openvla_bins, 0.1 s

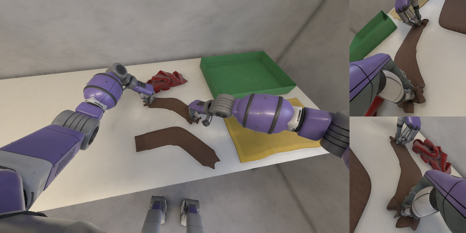R 98 5 642, 0 53 85, -62 -66 41, 0, tips 16 41 125, 21 53 126, 4 48 126, -13 47 122. L -145 -85 698, 0 50 87, -99 9 -6, 0, tips 16 -41 125, 22 -52 126, 7 -51 126, -13 -47 122. Base. Head 5 58. Camera 564, 0 -53 -85

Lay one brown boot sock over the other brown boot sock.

128 128 123 128 128 128 1 128 128 128 128 128 128 128 128 128 128 128 128 128 128 123 128 128 128 0 128 128 128 128 128 128 128 128 128 128 128 128 128 128 128 128 128
